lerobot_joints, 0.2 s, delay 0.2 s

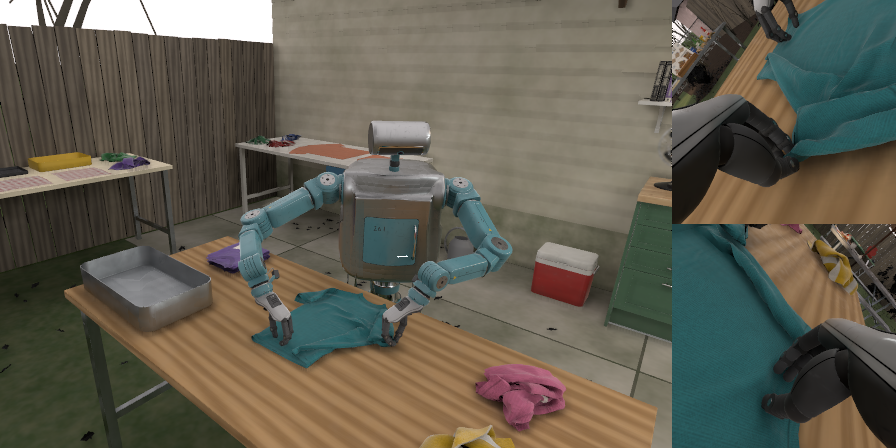R joints 64 56 -59 77 94 -55 -41, 575 -335 816, 0 0 -100, 65 76 0, 27, tips 15 26 124, 21 68 125, 4 68 125. L joints 75 19 -73 77 72 -55 -12, 571 1 828, 1 0 -100, -44 90 0, 0, tips 15 -42 123, 21 -56 125, 4 -54 124. Torso joints 246. Base. Camera 1657 -106 1576, -94 -6 -34, -7 100 2
{"right_j1.pos": 63.9, "right_j2.pos": 56.0, "right_j3.pos": -59.0, "right_j4.pos": 77.4, "right_j5.pos": 94.0, "right_j6.pos": -55.1, "right_j7.pos": -40.5, "right_grip.pos": 28, "right_thumb_x.pos": 14.7, "right_thumb_y.pos": 25.7, "right_thumb_z.pos": 124.3, "right_index_x.pos": 21.0, "right_index_y.pos": 67.8, "right_index_z.pos": 125.3, "right_middle_x.pos": 4.1, "right_middle_y.pos": 68.1, "right_middle_z.pos": 125.1, "left_j1.pos": 75.0, "left_j2.pos": 19.0, "left_j3.pos": -73.2, "left_j4.pos": 77.4, "left_j5.pos": 71.8, "left_j6.pos": -55.4, "left_j7.pos": -11.8, "left_grip.pos": 0, "left_thumb_x.pos": 14.6, "left_thumb_y.pos": -41.7, "left_thumb_z.pos": 123.1, "left_index_x.pos": 20.7, "left_index_y.pos": -55.8, "left_index_z.pos": 125.0, "left_middle_x.pos": 4.1, "left_middle_y.pos": -54.1, "left_middle_z.pos": 124.1, "t1.pos": 245.7, "forward.pos": 0.0, "left.pos": 0.0, "turn_left.pos": 0.0}

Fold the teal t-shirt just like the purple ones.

{"right_j1.pos": 64.1, "right_j2.pos": 56.2, "right_j3.pos": -58.9, "right_j4.pos": 77.9, "right_j5.pos": 93.9, "right_j6.pos": -55.4, "right_j7.pos": -40.2, "right_grip.pos": 29, "right_thumb_x.pos": 14.7, "right_thumb_y.pos": 24.7, "right_thumb_z.pos": 124.3, "right_index_x.pos": 21.0, "right_index_y.pos": 67.5, "right_index_z.pos": 125.3, "right_middle_x.pos": 4.6, "right_middle_y.pos": 68.2, "right_middle_z.pos": 125.1, "left_j1.pos": 74.7, "left_j2.pos": 18.9, "left_j3.pos": -73.3, "left_j4.pos": 77.1, "left_j5.pos": 71.6, "left_j6.pos": -55.1, "left_j7.pos": -12.1, "left_grip.pos": 15, "left_thumb_x.pos": 15.0, "left_thumb_y.pos": -31.7, "left_thumb_z.pos": 124.4, "left_index_x.pos": 20.9, "left_index_y.pos": -61.6, "left_index_z.pos": 125.0, "left_middle_x.pos": 4.1, "left_middle_y.pos": -60.5, "left_middle_z.pos": 125.3, "t1.pos": 245.7, "forward.pos": 0.1, "left.pos": 0.2, "turn_left.pos": 0.0}
